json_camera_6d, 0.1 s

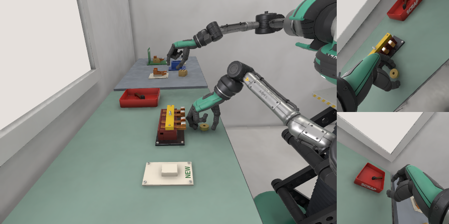R 23 -216 956, -37 81 45, -91 -40 -3, 16, tips 15 25 124, 15 68 126, 7 43 74, -10 40 66, -21 39 60. L 125 47 730, 6 90 43, 95 7 -30, 46, tips 15 -16 125, 23 -77 126, 6 -77 125, -10 -40 66, -22 -39 60. Base. Camera 378, -5 -90 -43
{"right": {"position": [0.023, -0.216, 0.956], "rotation": [-0.160, 0.421, -0.893, -0.914, -0.405, -0.028], "gripper": 0.016, "thumb": [0.015, 0.025, 0.124], "index": [0.015, 0.068, 0.126], "middle": [0.007, 0.043, 0.074], "ring": [-0.010, 0.040, 0.066], "little": [-0.021, 0.039, 0.060]}, "left": {"position": [0.125, 0.047, 0.730], "rotation": [0.299, -0.427, 0.853, 0.952, 0.073, -0.297], "gripper": 0.046, "thumb": [0.015, -0.016, 0.125], "index": [0.023, -0.077, 0.126], "middle": [0.006, -0.077, 0.125], "ring": [-0.010, -0.040, 0.066], "little": [-0.022, -0.039, 0.060]}, "base": [0.000, 0.000, 0.000]}

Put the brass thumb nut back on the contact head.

{"right": {"position": [0.023, -0.216, 0.956], "rotation": [-0.160, 0.421, -0.893, -0.914, -0.405, -0.028], "gripper": 0.016, "thumb": [0.015, 0.025, 0.124], "index": [0.015, 0.069, 0.126], "middle": [0.007, 0.043, 0.073], "ring": [-0.010, 0.040, 0.065], "little": [-0.022, 0.039, 0.060]}, "left": {"position": [0.124, 0.048, 0.730], "rotation": [0.298, -0.426, 0.854, 0.952, 0.073, -0.296], "gripper": 0.043, "thumb": [0.015, -0.019, 0.125], "index": [0.023, -0.074, 0.126], "middle": [0.006, -0.075, 0.125], "ring": [-0.010, -0.040, 0.065], "little": [-0.022, -0.039, 0.060]}, "base": [0.000, 0.000, 0.000]}
